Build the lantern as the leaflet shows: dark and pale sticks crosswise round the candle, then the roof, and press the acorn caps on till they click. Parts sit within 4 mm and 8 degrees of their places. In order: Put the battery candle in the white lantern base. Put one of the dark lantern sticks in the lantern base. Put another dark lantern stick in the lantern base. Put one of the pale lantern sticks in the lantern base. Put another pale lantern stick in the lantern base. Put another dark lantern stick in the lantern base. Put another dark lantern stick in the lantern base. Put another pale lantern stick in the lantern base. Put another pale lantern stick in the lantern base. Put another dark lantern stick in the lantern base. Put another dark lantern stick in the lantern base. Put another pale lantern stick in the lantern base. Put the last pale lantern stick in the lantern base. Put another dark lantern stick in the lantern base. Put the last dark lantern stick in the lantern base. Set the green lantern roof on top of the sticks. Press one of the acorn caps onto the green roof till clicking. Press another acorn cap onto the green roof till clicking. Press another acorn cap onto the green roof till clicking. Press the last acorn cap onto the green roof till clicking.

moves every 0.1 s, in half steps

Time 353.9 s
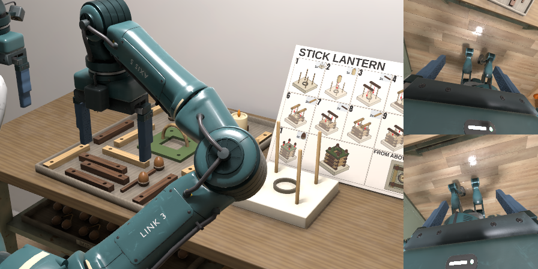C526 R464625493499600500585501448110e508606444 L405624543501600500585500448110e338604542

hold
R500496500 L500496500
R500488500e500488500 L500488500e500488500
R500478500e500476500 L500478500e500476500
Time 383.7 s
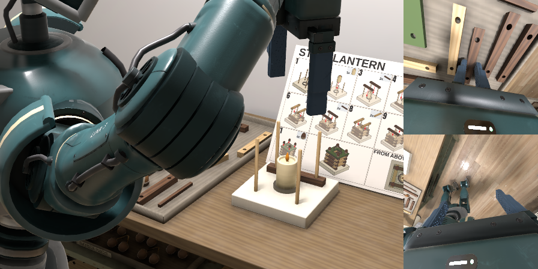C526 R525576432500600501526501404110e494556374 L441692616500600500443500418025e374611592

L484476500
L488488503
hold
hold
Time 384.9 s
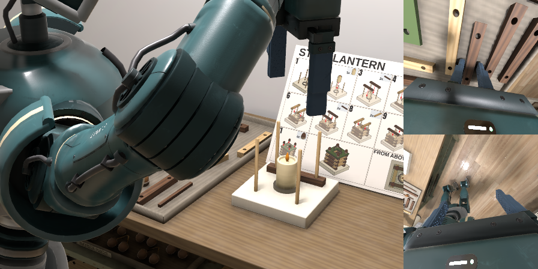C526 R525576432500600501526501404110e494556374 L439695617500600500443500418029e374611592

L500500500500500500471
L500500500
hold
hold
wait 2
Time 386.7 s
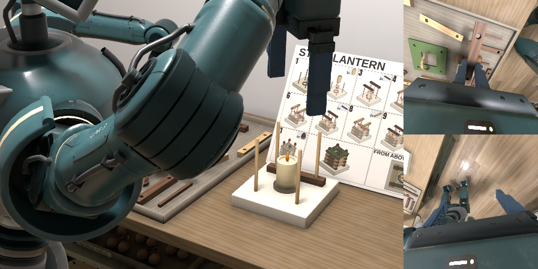C526 R525576432500600501526501404110e494556374 L480663592499600500445500417019e409602613

L593460446498498498500
L595462444
L595468446e615454499
L595472444
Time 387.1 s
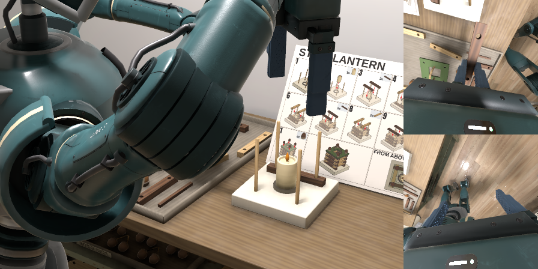C526 R525576432500600501526501404110e494556374 L500655580500600500445500416019e434593615

L597478444
L597484442
L597494442500498500500
L593504446
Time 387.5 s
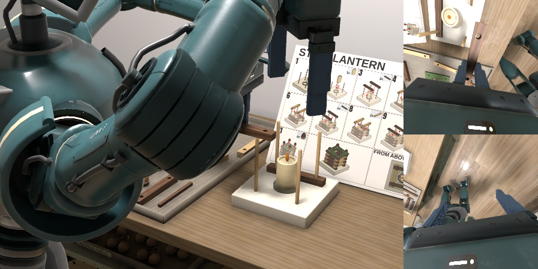C526 R525576432500600501526501404110e494556374 L521651568499600500446499416019e459587608

L575512456e579494459
L556514468e554496468
L530510483
L508506497500500498500
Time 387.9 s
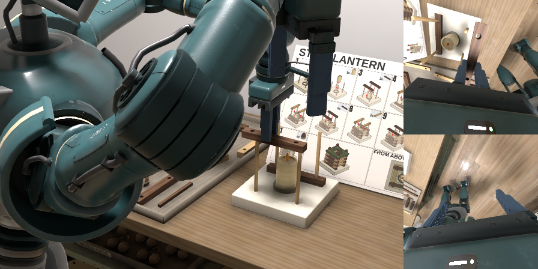C526 R525576432500600501526501404110e494556374 L534654560499600500446499416019e472586601

hold
L498500502
hold
hold
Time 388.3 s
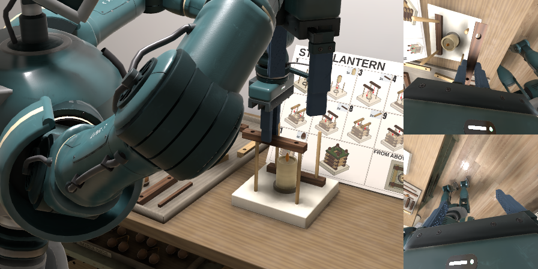C526 R525576432500600501526501404110e494556374 L534654560500600500446500416019e472586601

L508502515
L515506530
L513508528
L508506515
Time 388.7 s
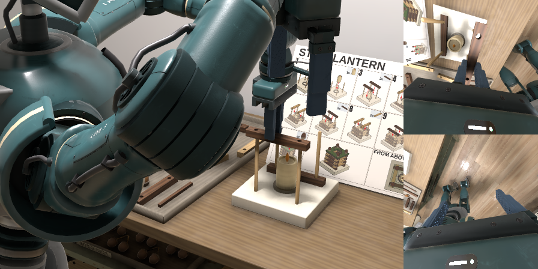C526 R525576432500600501526501404110e494556374 L536655565500600500446500416019e472588602

L505508507
L504512502
L500516502
L500518500
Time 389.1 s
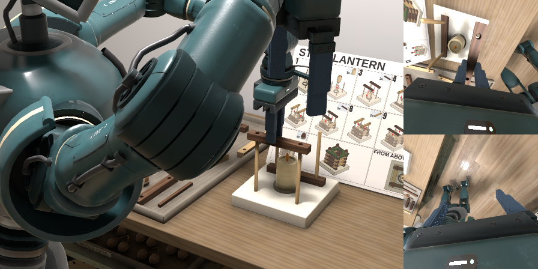C526 R525576432500600501526501404110e494556374 L537657566500600500446500416019e472589602

L500512500
hold
hold
L500522500
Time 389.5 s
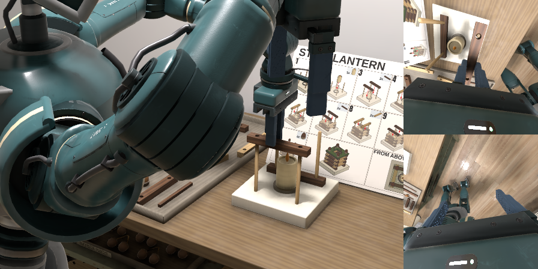C526 R525576432500600501526501404110e494556374 L537659566500600500446500416019e472589602

L500548500500502500500
L498572500e513526495
L500582500e511530495
L500588500e513536493
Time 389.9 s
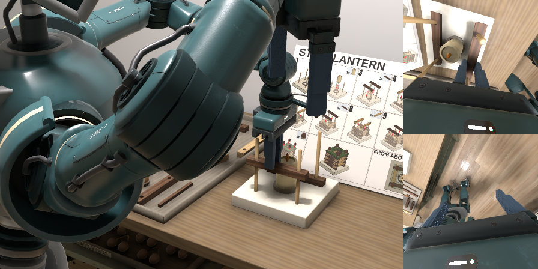C526 R525576432500600501526501404110e494556374 L537675566500600500446500416019e474595601

L500588500e515540492
L498570500
L498552500
L500526500
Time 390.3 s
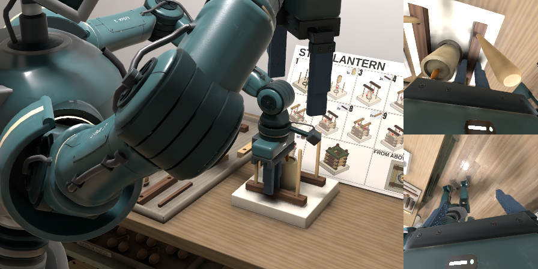C526 R525576432500600501526501404110e494556374 L537689566500600500446500416019e477602599

hold
hold
L498502500500500500515
L498502500500500500505
hold
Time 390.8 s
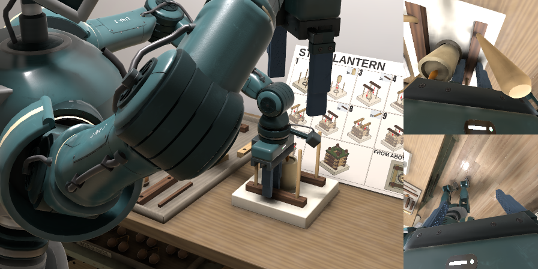C526 R525576432500600501526501404110e494556374 L536689566500600500446500416027e477603599

hold
L502484500
L502458500
L500436500
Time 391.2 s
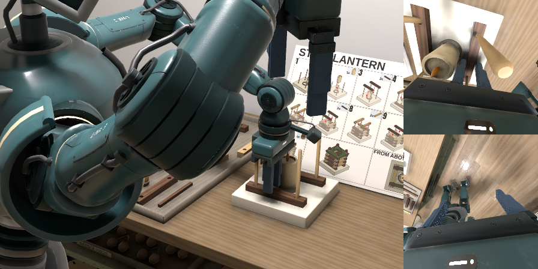C526 R525576432500600501526501404110e494556374 L537687566500600500446500416024e476601600

L500420500e487462509
L500412500e487456507
L502410500e485458506
L492416503500496500476e479464510
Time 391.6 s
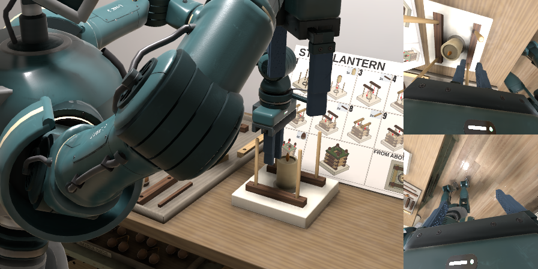C526 R525576432500600501526501404110e494556374 L537670566500600500446500416024e473593602

L477422509500490500500e470468515
L453442523500482502500e449476526
L426468534500474502500e425488538
L407492540500468500500e405502544
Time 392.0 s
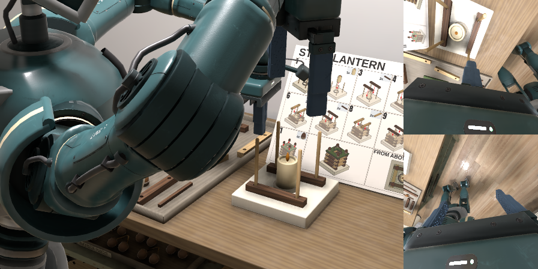C526 R525576432500600501526501404110e494556374 L529655569500600500454500411000e462588607

L401506543500466500500
L401516543500466502500
L401522543500466502500
L403526541500466502500
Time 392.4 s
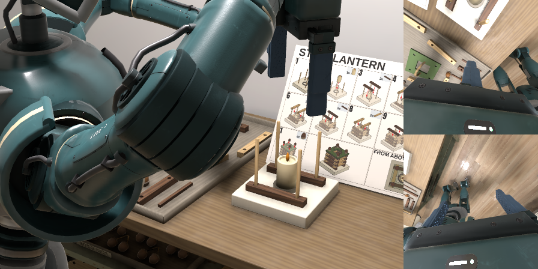C526 R525576432500600501526501404110e494556374 L506657579500600500481500402000e439592615

L403528541502466502500
L405530542502466500500
L405532540500468500500
L403534541500466502500
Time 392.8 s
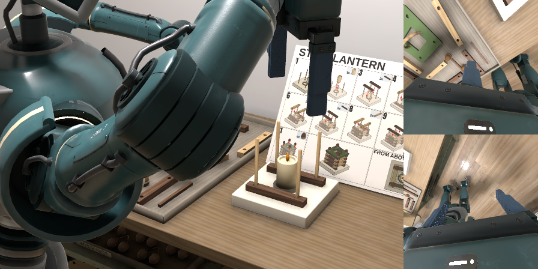C526 R525576432500600501526501404110e494556374 L487663587501600500503500400000e414601614

L405534540500466502500e385542463
L405536542500466502500
L407534540500468500500
L405536540502468500500e403524435
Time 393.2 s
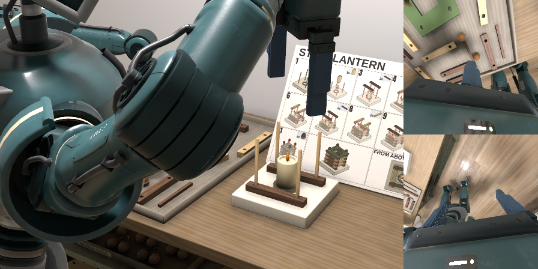C526 R525576432500600501526501404110e494556374 L464671597500600499531499405000e389609604

L405536540502466502500e409524429
L405536540500466502500
L407536540500466500500
L407534542502466500500e441504431
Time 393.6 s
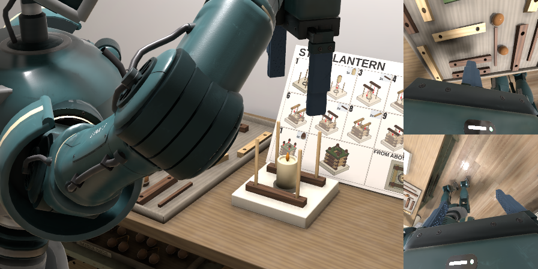C526 R525576432500600501526501404110e494556374 L444679606500600499554499416000e372612589

L405534542502466500500
L405532540500468500500e463474452
L403532539500468502500e471442469
L415526537500470502500e484440484
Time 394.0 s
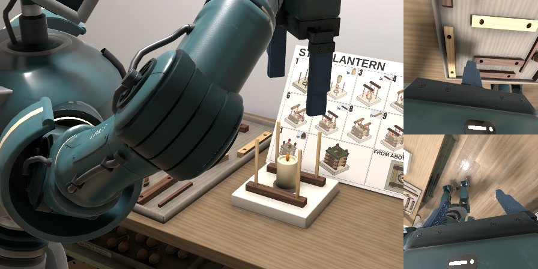C526 R525576432500600501526501404110e494556374 L424687615500600500573499431000e363607578

L434518529502476500500e493450493
L458510517502484500500e496468496
L481504508e498490498
Le500498500
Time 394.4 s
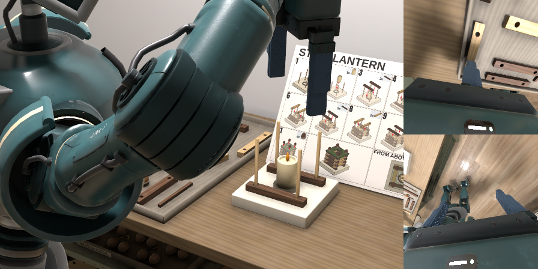C526 R525576432500600501526501404110e494556374 L414689619500600500581500441000e362600576

hold
hold
L506506503e509496513
L511512507e515494524
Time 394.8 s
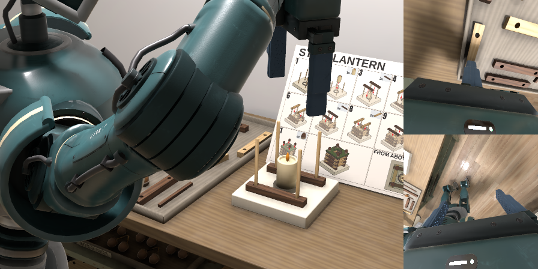C526 R525576432500600501526501404110e494556374 L415690620500600500581500441000e363600577

L511516509e517494526
L509518507e514494522
L506518505
L502518500
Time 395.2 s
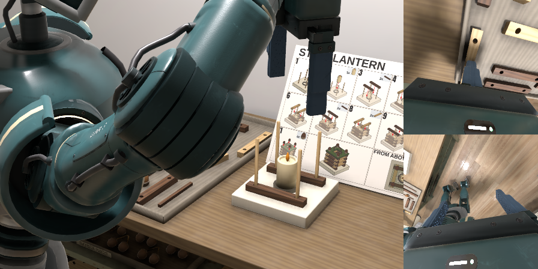C526 R525576432500600501526501404110e494556374 L416694621500600500581500441000e366599582

L504512498
L509508495
L511508491
L509508493
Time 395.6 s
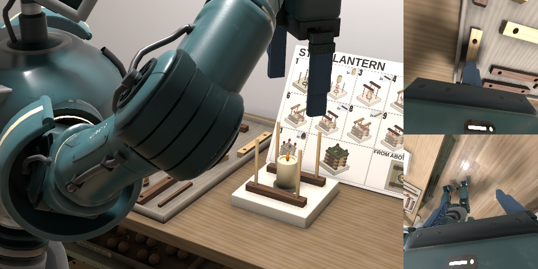C526 R525576432500600501526501404110e494556374 L417694620500600501581501441000e366599583

L511508491
L511506491498502500529
L505496492
L499484494498500500500
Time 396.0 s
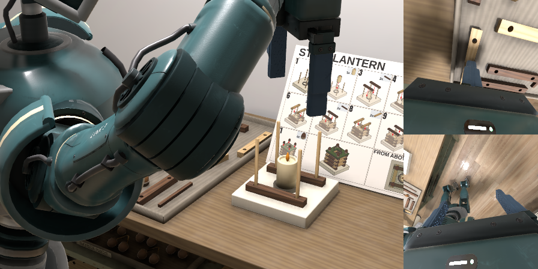C526 R525576432500600501526501404110e494556374 L419693619500600500580500441000e366599583

L489476493
L485478492
L491488495
hold
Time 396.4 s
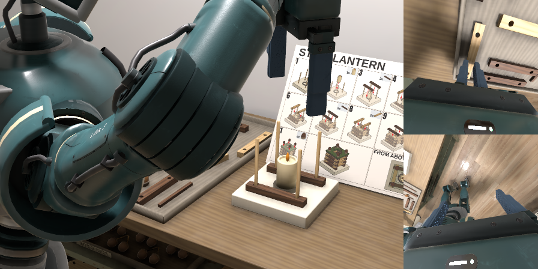C526 R525576432500600501526501404110e494556374 L417690618500600500581500441013e364596580

L500500500
hold
hold
hold
L500514500
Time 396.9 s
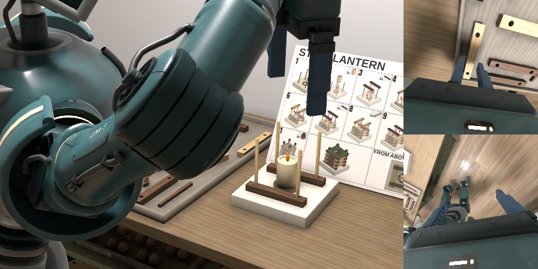C526 R525576432500600501526501404110e494556374 L417690618500600500581500441029e364596580

L498528500
L500534500e507516511
L500528500e503516506
L500516500
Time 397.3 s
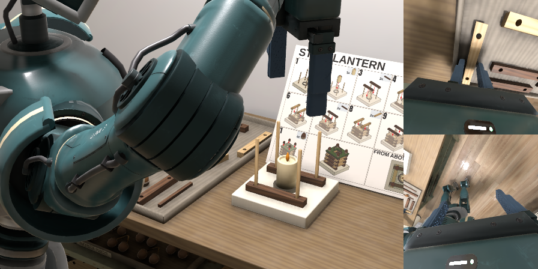C526 R525576432500600501526501404110e494556374 L417696617500600500581500441029e365599582

hold
hold
L500500500500500500471
hold
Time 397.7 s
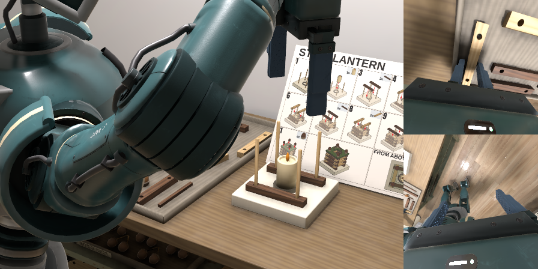C526 R525576432500600501526501404110e494556374 L417697618500600500581500441026e366599582

hold
hold
hold
hold
L508474497
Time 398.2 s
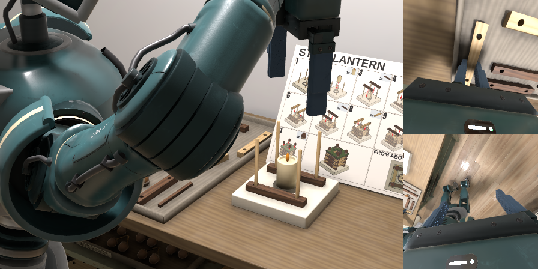C526 R525576432500600501526501404110e494556374 L417697618500600500581500441019e366599582

L519448492
L544436483e502488500
L571434474e509494513
L586438469500498500500e523498531
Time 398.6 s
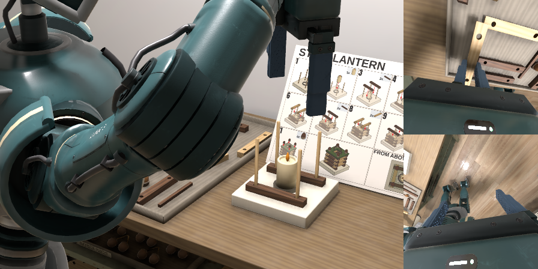C526 R525576432500600501526501404110e494556374 L426684614500600500581500441019e366596582

L590440468e530504540
L592444466e541508549
L595448464e546514553
L595450464500498500500
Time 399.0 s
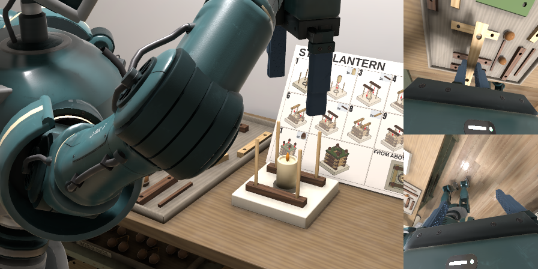C526 R525576432500600501526501404110e494556374 L445671606500600500581500442019e374598592

L594452466
L597454465
L599456465500498498500
L597460465
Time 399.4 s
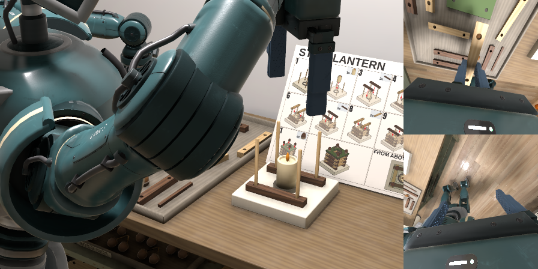C526 R525576432500600501526501404110e494556374 L466661599500600500582500443019e391600606

L597462463
L599462463
L599464463
L601468461500498500500
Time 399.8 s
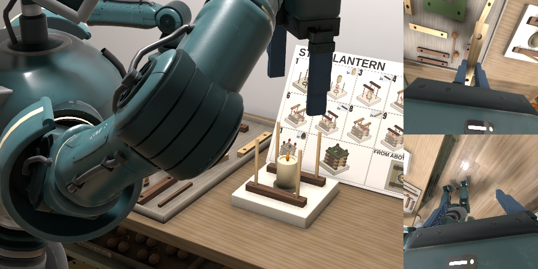C526 R525576432500600501526501404110e494556374 L487653591500600500582500443019e416600614

Re502500500 L601472463e618490509
L601474463500498498500
L601478461
L603484459
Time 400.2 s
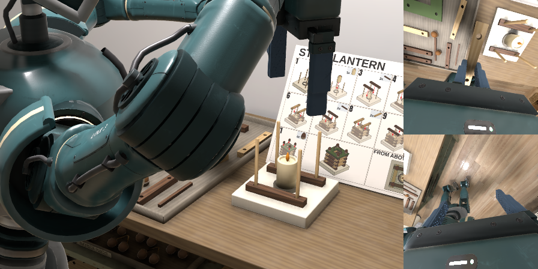C526 R525576432500600501526501404110e494556374 L509647582500600500583500445019e441598615

L605488461
L605492461500498498500
L605498459e604490455
L605508461
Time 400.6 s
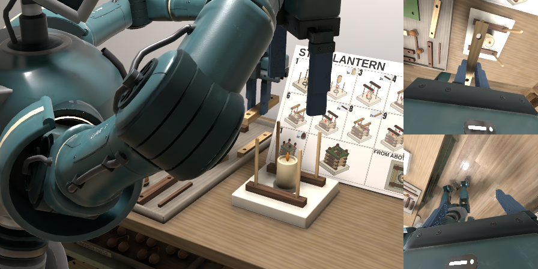C526 R525576432500600501526501404110e494556374 L531645573499600500584501445019e465597607

L603516463500500498500
L601528463
L594536466500498498500
L578540472
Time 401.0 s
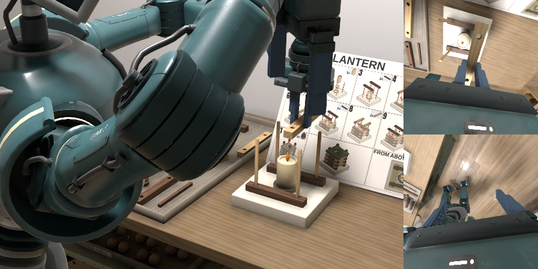C526 R525576432500600501526501404110e494556374 L553650565499600500584501446019e484599594

L554536482
L527522493
hold
hold
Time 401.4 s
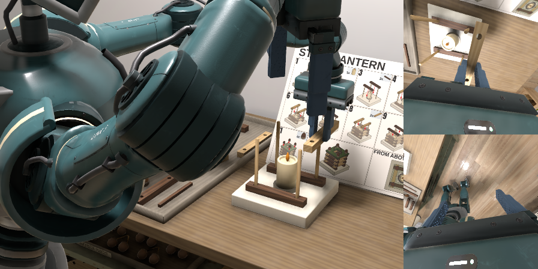C526 R525576432500600501526501404110e494556374 L560655562500600500584500446019e489601588

L500500502
L498500502
L485502508
L474506517
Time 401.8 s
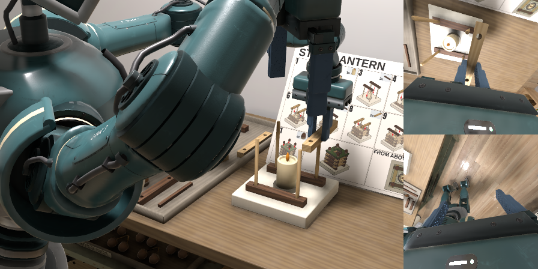C526 R525576432500600501526501404110e494556374 L559655563500600500584500446019e488601589

L476506517
L485506510e486494515
L494510503
L496512500
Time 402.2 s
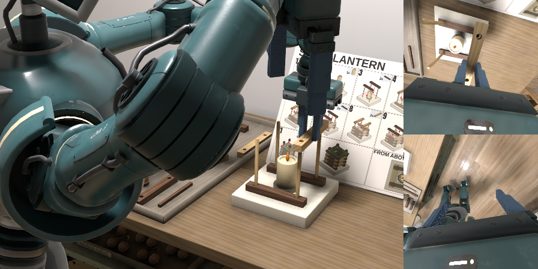C526 R525576432500600501526501404110e494556374 L555656566500600500584500446019e485601592

L498516500
L500518502
hold
L500504500
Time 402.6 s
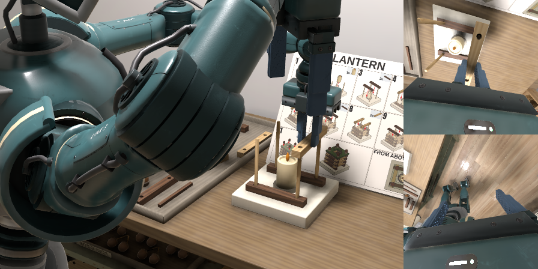C526 R525576432500600501526501404110e494556374 L555660566500600500584500446019e485602593

hold
hold
L500520500
L500542500
L500562500
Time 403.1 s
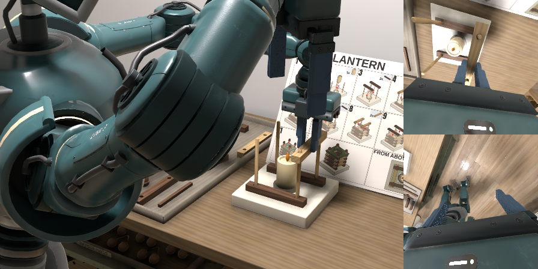C526 R525576432500600501526501404110e494556374 L555664566500600500584500446019e485605592

L500574500
L498578500
L498576500
L500560500
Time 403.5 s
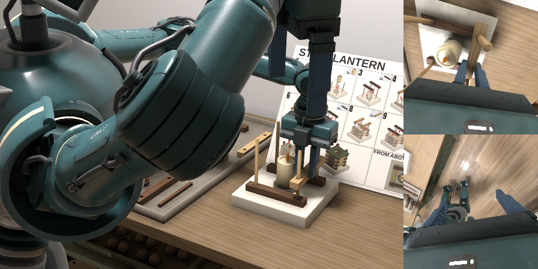C526 R525576432500600501526501404110e494556374 L555680566500600500584500446019e485612591

L500544500e503516492
L500522500e502502496
hold
hold
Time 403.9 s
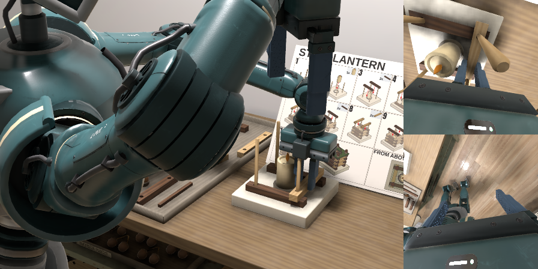C526 R525576432500600501526501404110e494556374 L555686566500600500584500446019e486614590

hold
L500502500500500500515
L500502500500500500505
hold
hold
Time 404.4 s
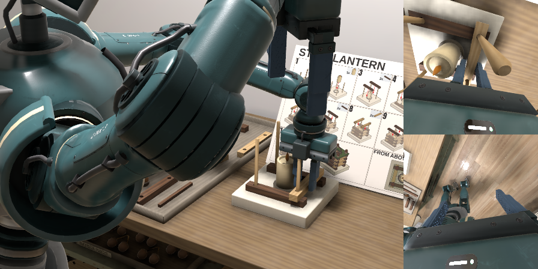C526 R525576432500600501526501404110e494556374 L555686566500600499584500446024e486614590

L500486500
L500460500
L500436500
L500422500
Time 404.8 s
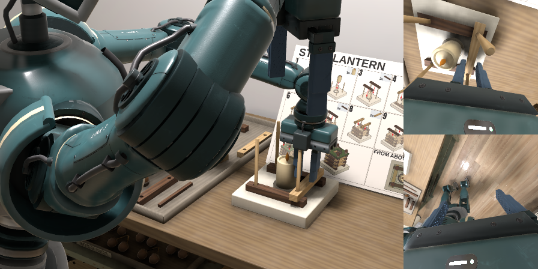C526 R525576432500600501526501404110e494556374 L555679565500600499584500446024e485611591

L502414502
L500412500
L489420509500500500505e492458513
L469432525
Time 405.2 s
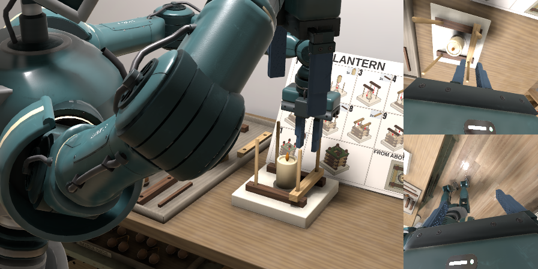C526 R525576432500600501526501404110e494556374 L554661566500600500584499446028e484603593

L447448544
L431468559500502502500
L420484568
L416498567500502502500
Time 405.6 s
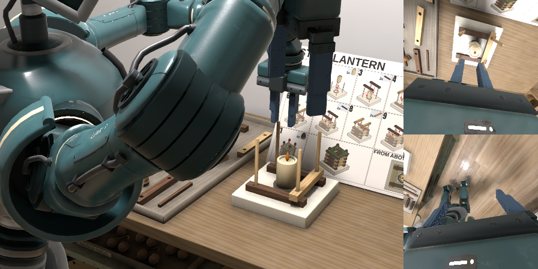C526 R525576432500600501526501404110e494556374 L540653578500600500584500445029e470600604

L418506567500502500500
L420510568500502500500
L418514567500502502500
L418518567500502502500e411498526
